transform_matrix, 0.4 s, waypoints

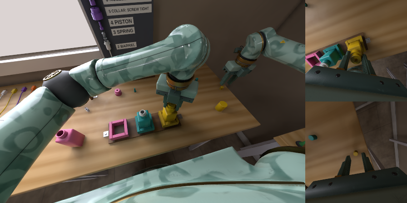R 445 -506 50, 0 1 -100, -15 -99 -1, 33. L 338 -139 124, 0 -1 -100, -56 -83 1, 35. Base. Camera 158 -19 445, 55 -14 -82, -25 -97 0
right matrix: 0.988 -0.151 0.003 0.445 -0.151 -0.988 0.006 -0.506 0.002 -0.007 -1.000 0.050; gripper: 0.033
left matrix: 0.831 -0.556 -0.001 0.338 -0.556 -0.831 -0.007 -0.139 0.003 0.007 -1.000 0.124; gripper: 0.035
base: 0.000 0.000 0.000

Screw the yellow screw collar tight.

right matrix: 0.988 -0.151 0.002 0.445 -0.151 -0.988 0.006 -0.506 0.001 -0.007 -1.000 0.050
left matrix: 0.060 -0.998 -0.003 0.340 -0.998 -0.060 -0.002 -0.137 0.002 0.003 -1.000 0.117; gripper: 0.000
